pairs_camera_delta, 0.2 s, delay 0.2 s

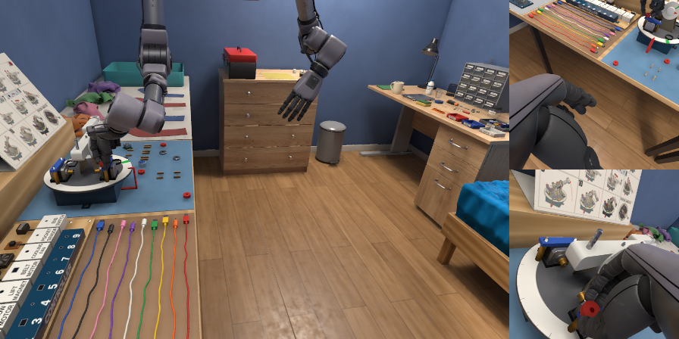R -444 -22 917, -19 86 47, -72 -45 54, 20, tips 16 29 125, 22 63 125, 5 65 126, -12 43 56, -28 40 51. L 120 -229 1098, -40 48 78, 41 -67 62, 96, tips 15 12 123, 26 -105 124, 5 -106 125, -16 -106 122, -40 -102 103. Base. Camera 568, 5 -89 -46

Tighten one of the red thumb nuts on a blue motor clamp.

R: position x=-1 y=-1 z=+1 rotation rx=+0.1 ry=+0.8 rz=+0.6 grip=+6 thumb thumb_x=+1 thumb_y=-2 thumb_z=-1 index index_x=+0 index_y=+6 index_z=-1 middle middle_x=+0 middle_y=+6 middle_z=+0 ring ring_x=+0 ring_y=+0 ring_z=+0 little little_x=+0 little_y=-1 little_z=+0 | L: position x=+0 y=+0 z=+1 rotation rx=+0.1 ry=+0.0 rz=+0.0 | base forward=+0 left=+0 turn_left=+0.0
